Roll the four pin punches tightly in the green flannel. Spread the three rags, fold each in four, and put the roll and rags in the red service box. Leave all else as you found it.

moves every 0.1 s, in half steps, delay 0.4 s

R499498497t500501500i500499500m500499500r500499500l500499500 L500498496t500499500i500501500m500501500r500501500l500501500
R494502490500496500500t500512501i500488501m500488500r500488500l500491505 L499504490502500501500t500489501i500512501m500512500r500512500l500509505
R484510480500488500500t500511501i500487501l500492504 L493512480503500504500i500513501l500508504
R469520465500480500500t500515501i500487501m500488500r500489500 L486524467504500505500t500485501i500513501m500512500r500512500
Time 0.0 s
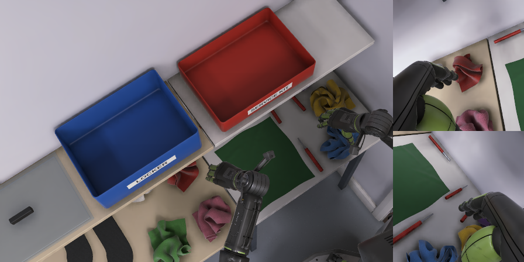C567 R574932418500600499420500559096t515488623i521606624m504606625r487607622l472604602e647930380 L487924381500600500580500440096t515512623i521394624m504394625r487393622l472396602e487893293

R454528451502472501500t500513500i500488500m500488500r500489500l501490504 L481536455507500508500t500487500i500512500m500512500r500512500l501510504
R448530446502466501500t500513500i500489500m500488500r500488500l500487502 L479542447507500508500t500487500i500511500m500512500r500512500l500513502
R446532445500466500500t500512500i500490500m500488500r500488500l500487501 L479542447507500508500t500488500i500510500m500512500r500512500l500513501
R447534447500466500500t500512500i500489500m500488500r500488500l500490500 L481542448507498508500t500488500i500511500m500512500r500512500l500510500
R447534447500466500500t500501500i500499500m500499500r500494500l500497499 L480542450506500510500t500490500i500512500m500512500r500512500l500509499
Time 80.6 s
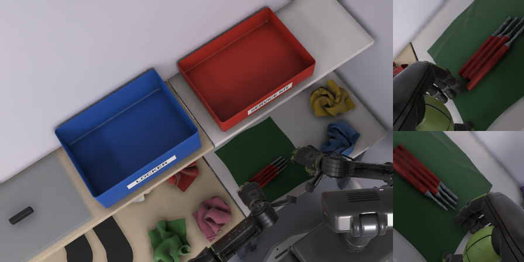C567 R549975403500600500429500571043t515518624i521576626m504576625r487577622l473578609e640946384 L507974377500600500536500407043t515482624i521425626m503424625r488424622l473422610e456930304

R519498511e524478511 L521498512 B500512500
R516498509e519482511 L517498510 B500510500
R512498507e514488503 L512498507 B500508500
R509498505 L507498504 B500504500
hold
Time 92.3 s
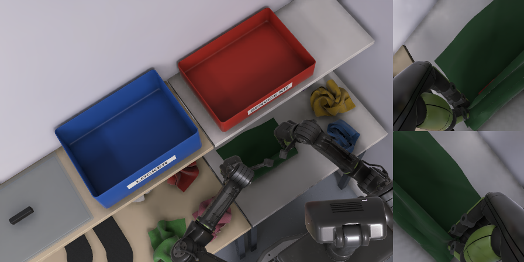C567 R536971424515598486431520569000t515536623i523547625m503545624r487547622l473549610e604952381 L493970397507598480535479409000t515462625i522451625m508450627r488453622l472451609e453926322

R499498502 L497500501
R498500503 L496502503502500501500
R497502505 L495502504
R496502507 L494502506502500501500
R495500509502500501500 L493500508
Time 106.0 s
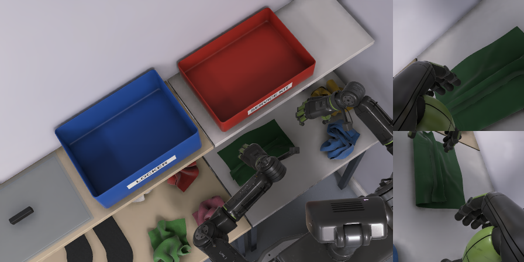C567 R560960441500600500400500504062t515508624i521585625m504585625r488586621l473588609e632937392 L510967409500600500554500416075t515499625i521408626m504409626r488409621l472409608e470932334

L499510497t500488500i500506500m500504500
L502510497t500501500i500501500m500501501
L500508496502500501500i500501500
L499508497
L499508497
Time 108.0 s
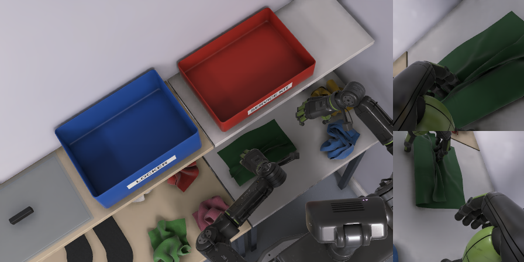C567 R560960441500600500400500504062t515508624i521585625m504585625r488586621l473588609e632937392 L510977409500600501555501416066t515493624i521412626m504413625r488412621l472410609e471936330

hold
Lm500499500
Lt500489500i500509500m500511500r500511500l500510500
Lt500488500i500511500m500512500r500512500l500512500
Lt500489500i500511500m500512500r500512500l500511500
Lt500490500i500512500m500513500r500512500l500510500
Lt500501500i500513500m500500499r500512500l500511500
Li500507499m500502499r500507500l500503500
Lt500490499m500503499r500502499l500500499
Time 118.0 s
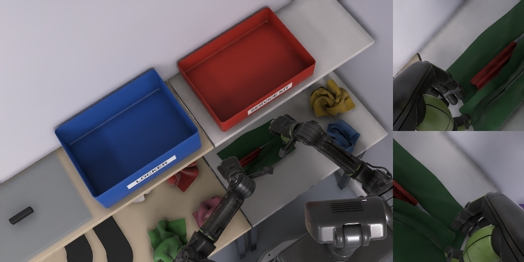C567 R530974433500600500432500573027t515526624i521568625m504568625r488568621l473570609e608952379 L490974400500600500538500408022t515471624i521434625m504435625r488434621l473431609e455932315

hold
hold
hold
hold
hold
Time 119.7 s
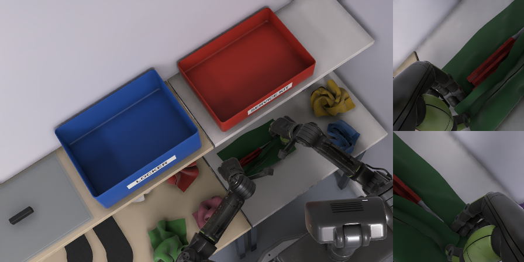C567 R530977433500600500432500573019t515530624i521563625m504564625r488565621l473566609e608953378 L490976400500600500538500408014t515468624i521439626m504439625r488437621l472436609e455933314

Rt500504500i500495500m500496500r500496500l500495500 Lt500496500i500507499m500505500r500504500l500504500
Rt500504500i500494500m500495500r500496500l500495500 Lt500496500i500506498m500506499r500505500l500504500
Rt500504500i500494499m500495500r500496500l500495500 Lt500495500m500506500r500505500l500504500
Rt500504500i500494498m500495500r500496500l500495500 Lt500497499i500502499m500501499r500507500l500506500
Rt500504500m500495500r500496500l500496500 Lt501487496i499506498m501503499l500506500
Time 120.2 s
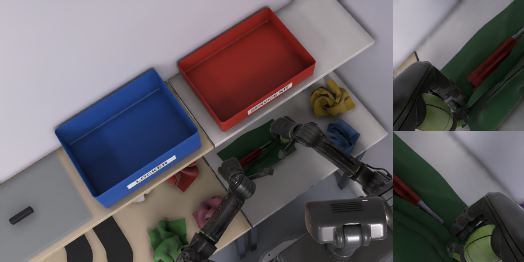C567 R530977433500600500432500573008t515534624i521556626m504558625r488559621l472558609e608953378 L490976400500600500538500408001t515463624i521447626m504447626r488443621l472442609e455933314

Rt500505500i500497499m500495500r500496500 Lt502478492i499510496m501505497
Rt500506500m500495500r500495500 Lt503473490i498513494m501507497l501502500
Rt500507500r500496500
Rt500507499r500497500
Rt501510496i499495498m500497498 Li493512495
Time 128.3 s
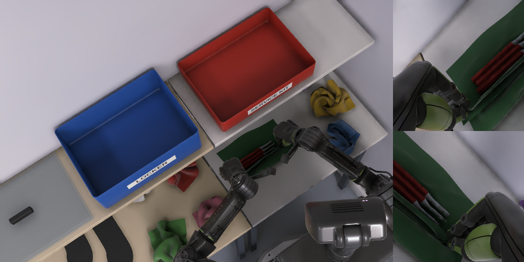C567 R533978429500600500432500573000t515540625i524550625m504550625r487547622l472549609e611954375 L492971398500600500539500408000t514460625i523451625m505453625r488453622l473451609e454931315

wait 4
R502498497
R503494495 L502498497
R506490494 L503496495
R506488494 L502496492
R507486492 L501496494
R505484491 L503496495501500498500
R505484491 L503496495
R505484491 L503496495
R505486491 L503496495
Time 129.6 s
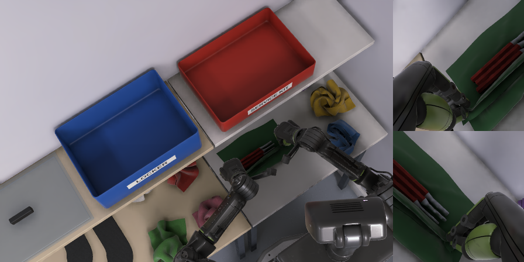C567 R533976428501600500432500573000t514544624i523545624m504551626r487547622l472549609e612954375 L492970398500600500539500408000t514460625i523451625m505453625r488453622l473451609e454931315

R504486493 L503496495
R504488493 L503496495
R503490495
hold
hold
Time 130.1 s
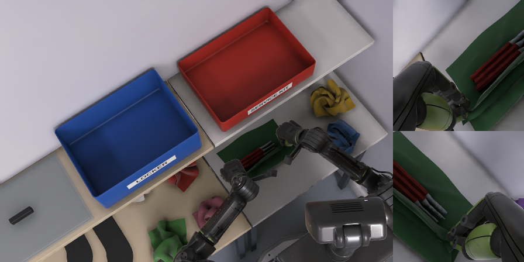C567 R535973426500600500432500573000t513544624i523545624m504551626r487547622l472549609e612953375 L493970397500600500539500408000t514460625i523451625m505453625r488453622l473451609e454932314

hold
R504496493 L504496493
R507492488 L508492486
R512490482 L511490481
R514488478 L513490477
R515486477 L514488476
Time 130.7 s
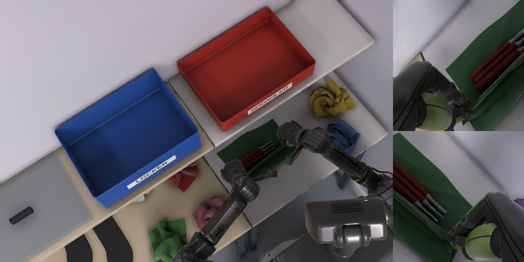C567 R535971426500600500432500573000t513544624i523545624m504551626r487547622l472549609e613953375 L493969396500600500539500408000t514460625i523451625m505453625r488453622l473451609e454932314

R515488477 L514488476
R515490477 L514492476
R515492477 L514494476
R515496477 L515498477
R515502477 L515502477
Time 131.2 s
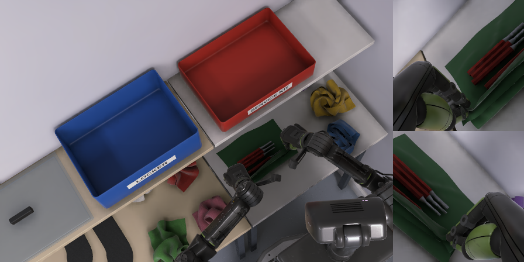C567 R538969421500600500432500573000t513544624i523545624m504551626r487547622l472549609e616954373 L496967391500600500539500408000t514460625i523451625m505453625r488453622l473451609e454932312

R515506477 L514506476
R514508476 L513508477
R514510476 L513510477e502504492
R515510477 L514510476e502504492
R515510477 L514510476e504506489
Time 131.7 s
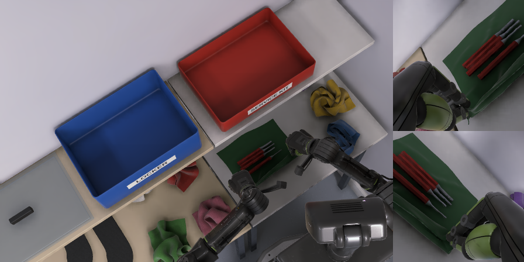C567 R543968415500600500432500573000t513544624i523545624m504551626r487547622l472549609e620954369 L500967385500600500539500408000t514460625i523451625m505453625r488453622l473451609e454934310

R514510478e517500470 L514512478
R513512477 L513514480
R512516479 L512514479
R511516481 L512516479
R511516481 L511518481
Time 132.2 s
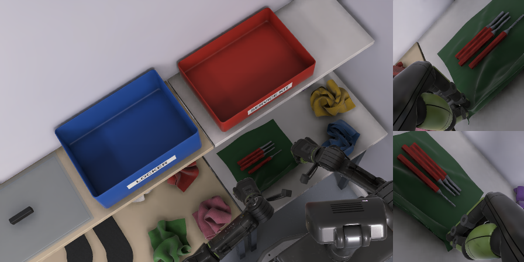C567 R547971409500600500432500573000t513544624i523545624m504551626r487547622l472549609e626953362 L503970379500600500539500408000t514460625i523451625m505453625r488453622l473451609e455936307

R509514484 L509514484
R509510489 L507510488
hold
L501500498
hold
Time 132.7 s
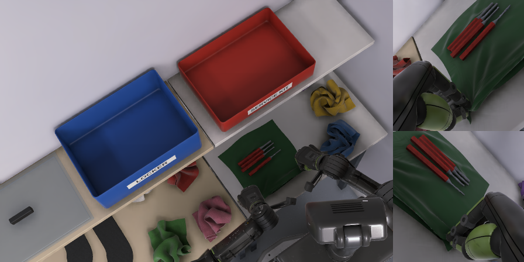C567 R550975404500600500432500573000t513544624i523545624m504551626r487547622l472549609e631953355 L507974374501600500539500408000t514460625i523451625m505453625r488453622l473451609e457938303

hold
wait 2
R497494501 L499496502
R496490503 L498490503
R495484504 L494484506501500503500
R494478506 L494478510
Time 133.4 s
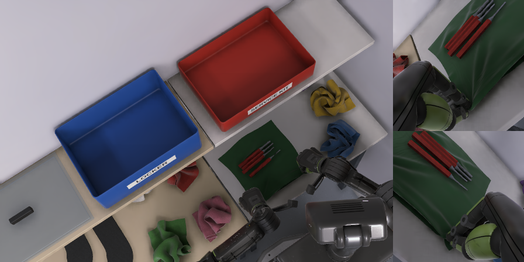C567 R551977402500600500432500573000t513544624i523545624m504551626r487547622l472549609e632952353 L508976373501600500539500408000t514460625i523451625m505453625r488453622l473451609e457939302

R494478506 L494476510500500500500
R493478508 L494478510
R492478507 L494478510
R493478505499500502500 L494478510
R495482504 L495482509e493488512
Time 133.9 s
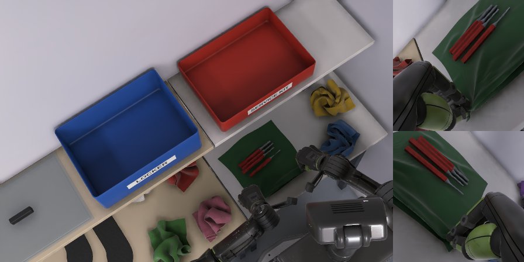C567 R550973404500600500432500573000t513544624i523545624m504551626r487547622l472549609e631953356 L507972375499600500539500408000t514460625i523451625m505453625r488453622l473451609e457939304

R497486505 L497486505
L497492501
hold
R499498497
hold
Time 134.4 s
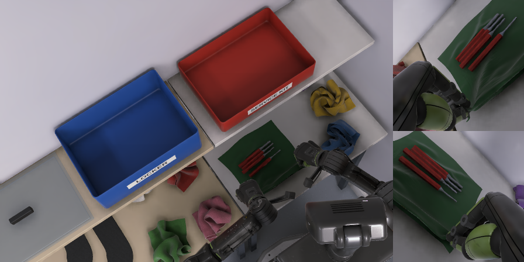C567 R548968406500600500432500573000t513544624i523545624m504551626r487547622l472549609e627953360 L505967378500600500539500408000t514460625i523451625m505453625r488453622l473451609e456936308

hold
R499502502499500497500 L499502502498500499500
R497506505497500496500 L496508507497500498500
R492512509494500494500 L494512510493500496500
R491518511492500493500 L491516511490500497500
R490518513493500492500 L490518513490500497500
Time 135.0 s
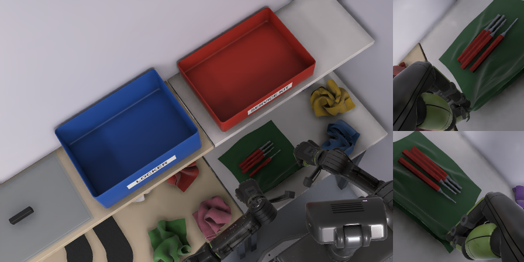C567 R548968406500600499432500573000t513544624i523545624m504551626r487547622l472549609e626953360 L505967378500600500539500408000t514460625i523451625m505453625r488453622l473451609e456936308

R490518513493500492500 L491518516491500495500
R490516513492500493500 L492516514490500494500
R491516511492500493500 L491516511490500494500
R492514509494500494500 L492514509493500496500
R496508507496500495500 L494510506497500498500
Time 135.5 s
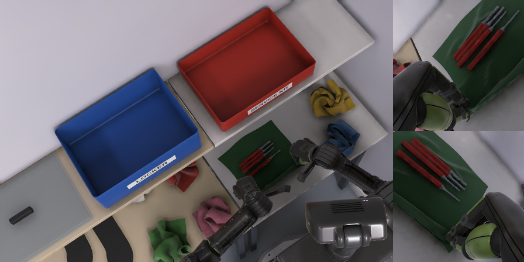C567 R546972409506600494432509573000t513544624i523545624m504551626r487547622l472549609e622954364 L503971381503600492539491408000t514460625i523451625m505453625r488453622l473451609e456935310

R499502502 L499504502498500499500
hold
R501498498 L501498498
hold
hold
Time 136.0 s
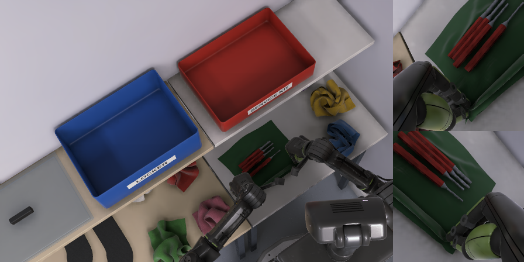C567 R544976412512599488433517572000t513544624i523545624m504551626r487547622l472549609e617954369 L501975384507599485539484409000t514460625i523451625m505453625r488453622l473451609e456935311

hold
Rt504517493i497494497m501495497r500502500l500502501 L499496497499500502500t503480492i497511496m500504498r499498500l499498501
R500496500t503502497i499504500m500505499r499511501l498508501 Lt502494497i498499500m499493500r499491501l498492501
Rt502486500i500520503m500515500r500516500l499517501 L500496500t501510499i500483501m499482500r499482501l499481501
R500496500t503480501i500523501m500513499r500517500l500520500 Lt502516500i500480500r499478501l500482500
R500496500498500499500t503481502i500518501m500514500r501510499l501514500 L500496500t502518501i499480499m500483500r501485500
R500496500i499510499m500507500r500509499l502508499 L500496500498500499500t500510501i499490499m500491500r501493499l501493499
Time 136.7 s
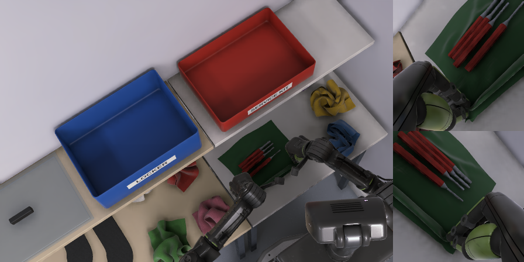C567 R544976412512599488433517572000t513544624i522546624m504552626r487548622l472550609e617954369 L501975384506599484539483409000t514460625i522451625m504452625r487452621l472450610e457935312

Rt500496500 Lt500503500i499497500l501495499
R500498500t500499500r500504500 Lm500499500
L499496497i500501500
hold
hold
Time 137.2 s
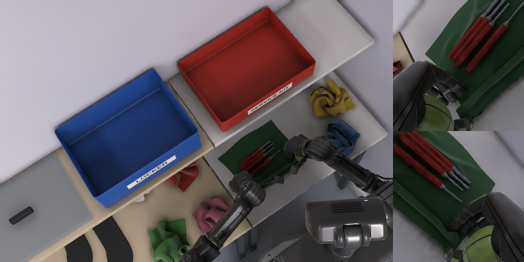C567 R544976412512598487433518572030t515524625i521568626m504570625r487568621l472571609e616954370 L501975384507598483538482409033t515477625i521429625m504430625r488430622l472430610e457935312

hold
R499490497502500501500i500501500 L500490500502500501500r500499500
R498480499 L499482502
R495470504503500504500 L497472505504500500500
R492466509504498505500 L494468510506500501500
R487470520504498505500 L487472520507500504500
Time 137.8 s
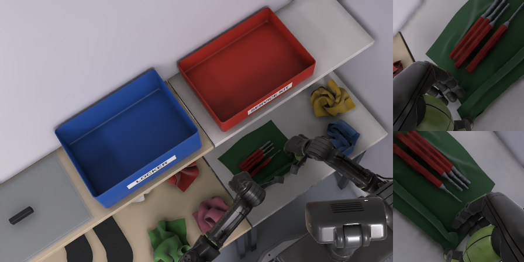C567 R544976412512598487433518572032t515523625i521570626m504570625r488571622l473572609e616954370 L501974384506598483538482409032t515477624i521430626m504430625r488430622l472427609e456935312

R481478530506500506500 L482480529507500504500
R472488542506498506500 L472488542508500502500e492484514
R466494552508498507500 L465494549510498503500e491484516
R462496559508498507500 L463498555510498503500
R461498561508498507500 L464502556510500503500
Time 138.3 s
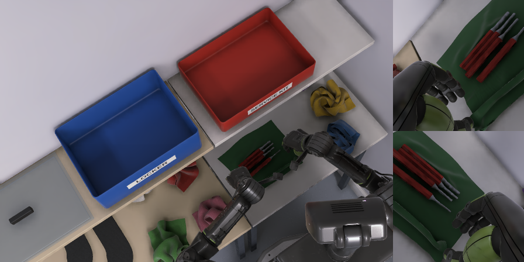C567 R541969416509599490432513572032t515523625i521570626m504570625r488571622l473572609e614953373 L498968388504599488539488409032t515477624i521430626m504430625r488429622l472427609e455933314

R463502557508498507500 L466504552509498505500
R468506549506498506500 L470508545507498504500
R474510538504498505500 L478512536506498501500
R479514529504498505500 L483514527505498503500
R484518521 L489518519503498502500
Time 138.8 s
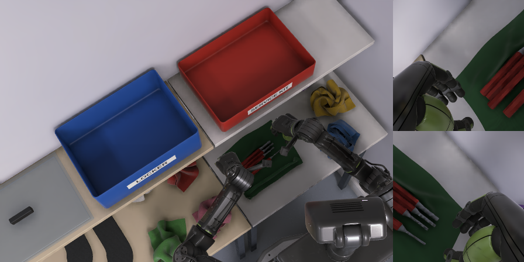C567 R531968432503600497430504571032t515523625i521570626m504570625r488571622l473572609e606952381 L488967403502600496540496408032t515477624i521430626m504430625r488429622l472427609e454929319

R489522512 L495522513
R493518508 L496518507
R497512505 L498512503
R499504502 L499506502
hold
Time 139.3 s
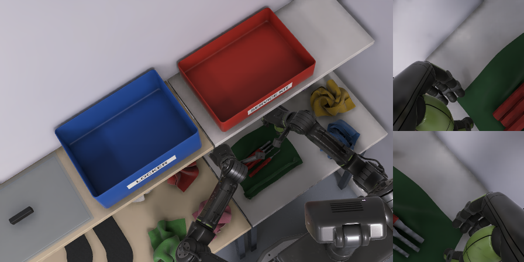C567 R525973441500600500429500570032t515523625i521570626m504570625r488571622l473572609e601950385 L483972412500600500542500409032t515477624i521430626m504430625r488429622l472427609e456929322

L501498498500498500500
R501498498
hold
hold
R498504499 L501502498
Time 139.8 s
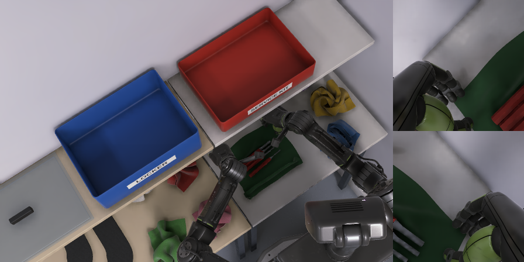C567 R524975443500600500429500570032t515523625i521570626m504570625r488571622l473572609e601950385 L483975414500600500542500409032t515477624i521430626m504430625r488429622l472427609e457930322

R498508499501502498500 L502506501
R498510499 L502508501
R498510499 L502508501
R498506499
hold
hold
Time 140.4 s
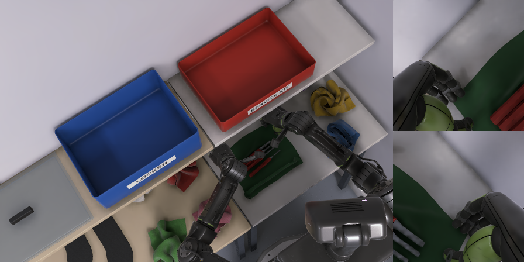C567 R524976443500600500429500570032t515523625i521570626m504570625r488571622l473572609e600950385 L483975414500600500542500409032t515477624i521430626m504430625r488429622l472427609e458931322

hold
R501498498 L501498498
R501502498 L501502498
R501504498 L501504498
R499504497 L501504498
R501506498 L501504498i500499500
L499506497
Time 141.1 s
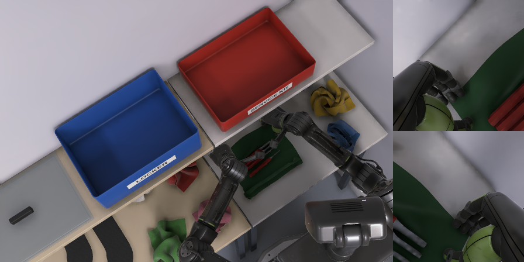C567 R523978443500600500429500571032t515523625i521570626m504570625r488571622l473572609e600950384 L483977414500600500542500409032t515477624i521430626m504430625r488429622l472427609e459931322

hold
hold
R502506497t500506500i500495500m500495500r500495500l500495500 Lt500495500i500505500m500505500r500505500l500505500
R503506495 L500504496
R506504494i500494500m500495500r500495500l500495500 L502504492i500505500r500505500l500505500
